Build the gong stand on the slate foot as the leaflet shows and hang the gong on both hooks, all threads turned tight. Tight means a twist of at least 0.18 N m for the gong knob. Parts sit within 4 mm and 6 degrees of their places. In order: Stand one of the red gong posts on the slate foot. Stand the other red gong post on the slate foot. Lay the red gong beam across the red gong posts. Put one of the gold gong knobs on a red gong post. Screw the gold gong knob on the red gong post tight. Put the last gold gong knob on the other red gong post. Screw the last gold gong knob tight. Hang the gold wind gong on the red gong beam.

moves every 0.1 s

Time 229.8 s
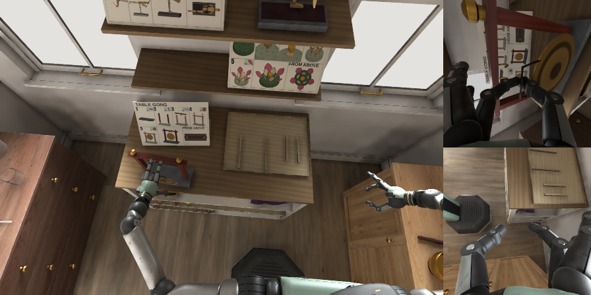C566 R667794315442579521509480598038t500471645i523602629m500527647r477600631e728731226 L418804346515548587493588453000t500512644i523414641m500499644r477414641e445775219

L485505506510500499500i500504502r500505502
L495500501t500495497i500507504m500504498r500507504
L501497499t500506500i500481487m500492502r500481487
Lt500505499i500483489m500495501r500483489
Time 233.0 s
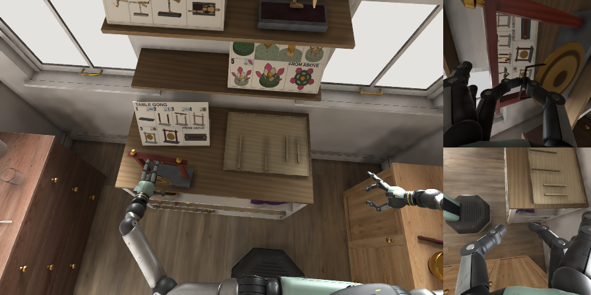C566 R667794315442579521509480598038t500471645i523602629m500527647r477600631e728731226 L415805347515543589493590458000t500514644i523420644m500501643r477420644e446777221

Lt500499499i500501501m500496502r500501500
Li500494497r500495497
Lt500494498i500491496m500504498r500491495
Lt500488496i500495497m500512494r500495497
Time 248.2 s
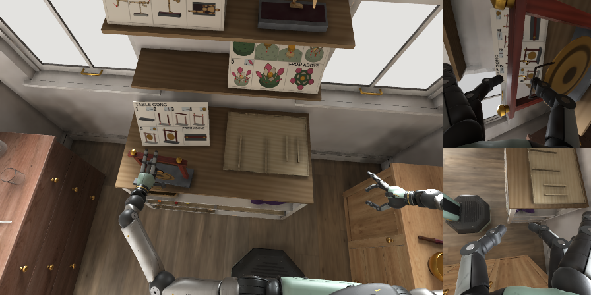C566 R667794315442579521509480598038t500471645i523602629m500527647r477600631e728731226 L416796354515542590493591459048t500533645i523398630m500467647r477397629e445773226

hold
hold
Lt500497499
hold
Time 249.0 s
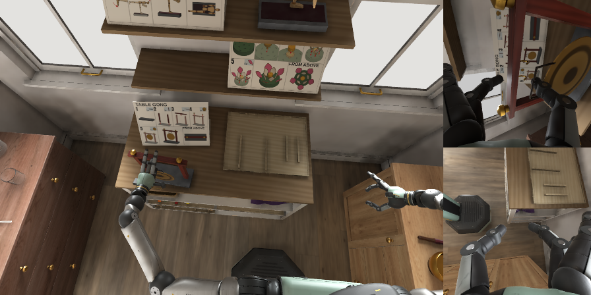C566 R667794315442579521509480598038t500471645i523602629m500527647r477600631e728731226 L416796354515542590493591459050t500535645i523398630m500467647r477397629e445773226

L501498502
L502498506
L502498509t500496499
L502499509499500501500
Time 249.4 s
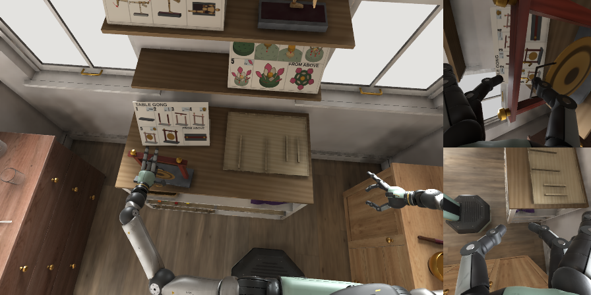C566 R667794315442579521509480598038t500471645i523602629m500527647r477600631e728731226 L417796358516542589493591459050t500535645i523398630m500467647r477397629e444772228

L502498508
L502498508
L503498508
L503497508
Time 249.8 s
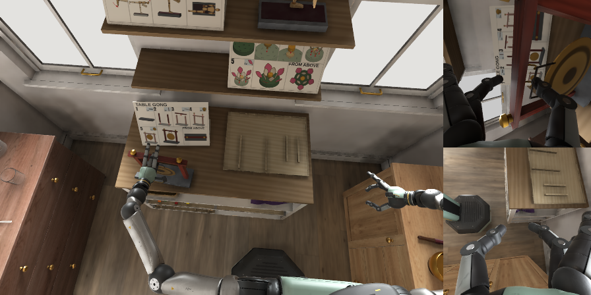C566 R667794315442579521509480598038t500471645i523602629m500527647r477600631e728731226 L417797362515542589493591458050t500535645i523398630m500467647r477397629e444770232

L503497508
L503498508
L503498508
L502497508t500497499m500499500e499494509
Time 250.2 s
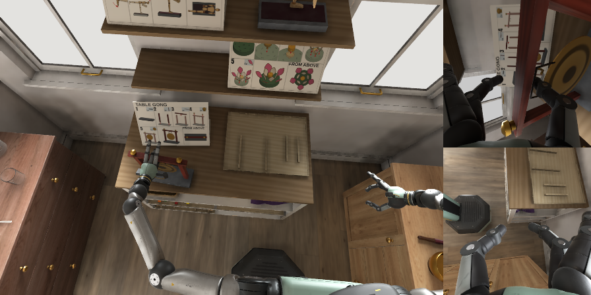C566 R667794315442579521509480598038t500471645i523602629m500527647r477600631e728731226 L418797367515542589493591458050t500535645i523398630m500467647r477397629e444769236

L502497504e498494506
L502498500t500498499m500498500
L502500499t500500499m500497500
L501501499t500499499m500498500
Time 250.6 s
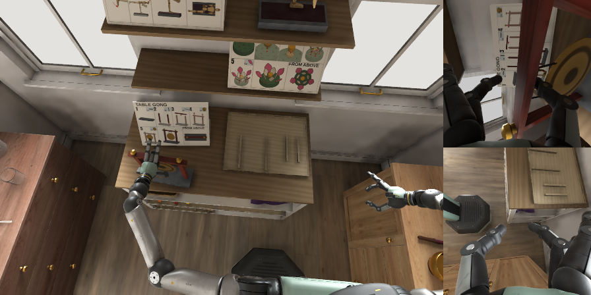C566 R667794315442579521509480598038t500471645i523602629m500527647r477600631e728731225 L418797368515543589492590458054t500537645i523398630m500465647r477397629e444768237

L501500499t500502500m500496500
L502500500t500499500m500498500
L502501500t500502500m500495500
L501501499t500499500m500498500
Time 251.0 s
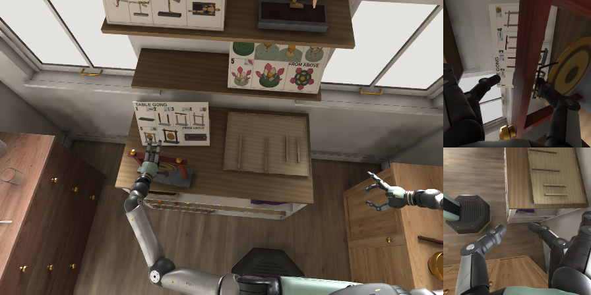C566 R667794315442579521509480598038t500471645i523602629m500527647r477600631e728731226 L418798368515542589493591458062t500542645i523398630m500462647r477397629e444768237

L501501499t500503500m500495500
L501500499t500504500m500495500
Lt500504500
Lt500503500m500497500
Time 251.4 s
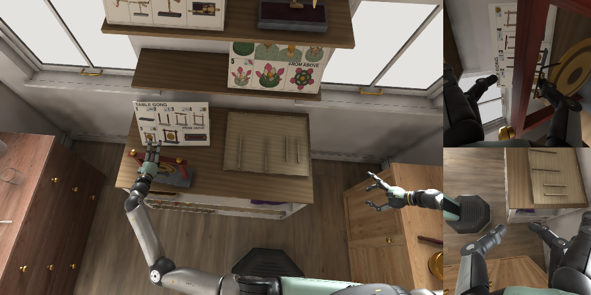C566 R667794315442579521509480598038t500471645i523602629m500527647r477600631e728731226 L419799369515542589492591458071t500545645i523398630m500457647r477397629e444768238

Lt500501500
L501500499
hold
hold
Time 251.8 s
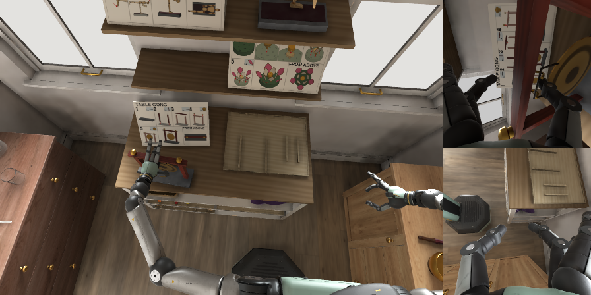C566 R667794315442579521509480598038t500471645i523602629m500527647r477600631e728731226 L419799369515543589492591458071t500545645i523398630m500456647r477397629e444768238

hold
hold
hold
L502499498
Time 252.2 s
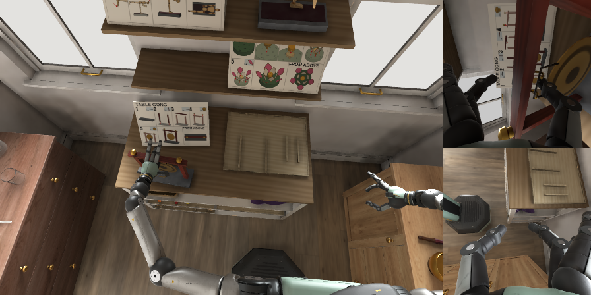C566 R667794315442579521509480598038t500471645i523602629m500527647r477600631e728731226 L419799369515543589492590458071t500545645i523398630m500456647r477397629e444768238

hold
hold
hold
Lt500502500
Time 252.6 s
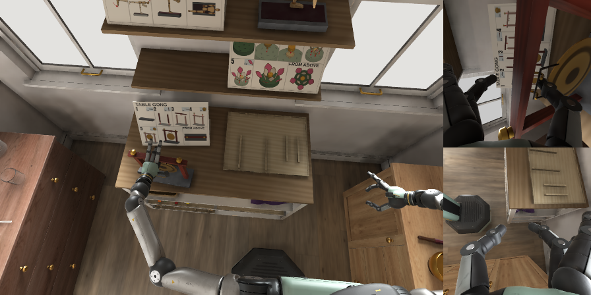C566 R667794315442579521509480598038t500471645i523602629m500527647r477600631e728731226 L419799368515543589492590458071t500545645i523398630m500456647r477397629e444769238

hold
hold
hold
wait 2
L499498492
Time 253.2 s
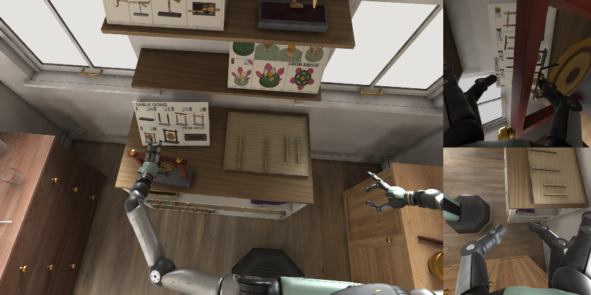C566 R667794315442579521509480598038t500471645i523602629m500527647r477600631e728731226 L419799368515543589492590458071t500545645i523398630m500456647r477397629e444769238

L498497486
L498494481
L497491479
L497486476t500499500
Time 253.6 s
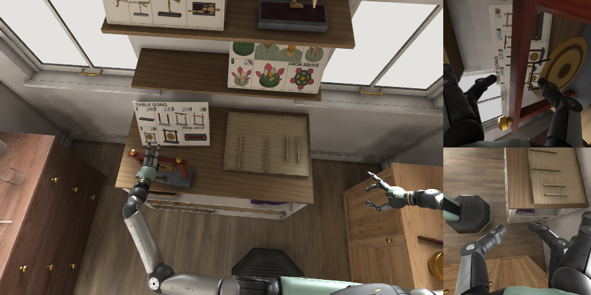C566 R667794315442579521509480598038t500471645i523602629m500527647r477600631e728731226 L417797361515543589492590458073t500546645i523398630m500456647r477397629e444769231

L497482474
L496482471
L495484469
L495487466
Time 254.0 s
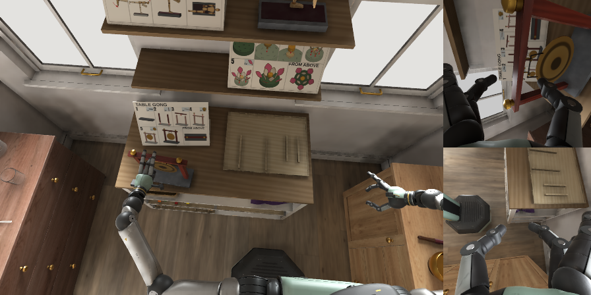C566 R667794315442579521509480598038t500471645i523602629m500527647r477600631e728731226 L415790349515543589492591458072t500546645i523398630m500456647r477397629e444771222

L495489464
L494492461
L494493462
L497496476
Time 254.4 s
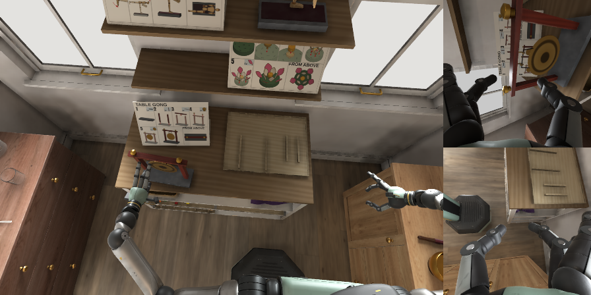C566 R667794315442579521509480598038t500471645i523602629m500527647r477600631e728731226 L413787333515542589492591458072t500546645i523398630m500456647r477397629e446775212

L500498492
hold
hold
hold
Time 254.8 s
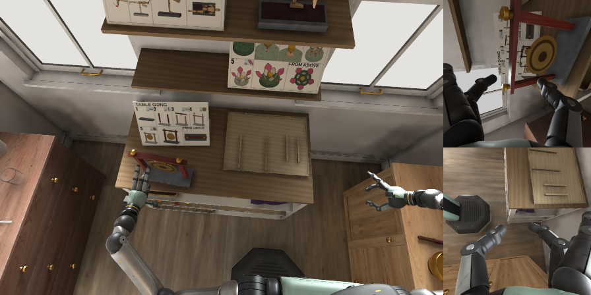C566 R667794315442579521509480598038t500471645i523602629m500527647r477600631e728731226 L412787332515543589492590458072t500546645i523398630m500456647r477397629e446775211

L500499498
hold
hold
hold
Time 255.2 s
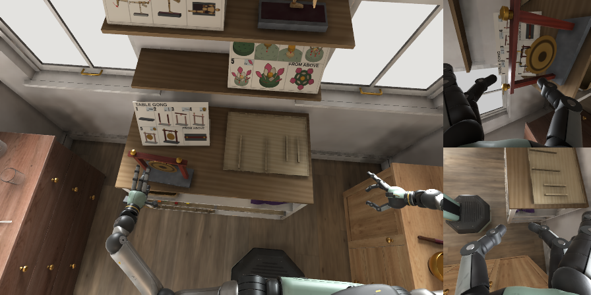C566 R667794315442579521509480598038t500471645i523602629m500527647r477600631e728731226 L412787331515543589492590458072t500546645i523398630m500456647r477397629e446775211

hold
hold
hold
hold
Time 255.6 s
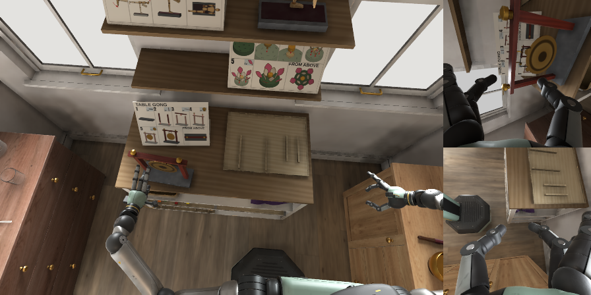C566 R667794315442579521509480598038t500471645i523602629m500527647r477600631e728731226 L412787331515543589492590458072t500546645i523398630m500456647r477397629e446775211

hold
hold
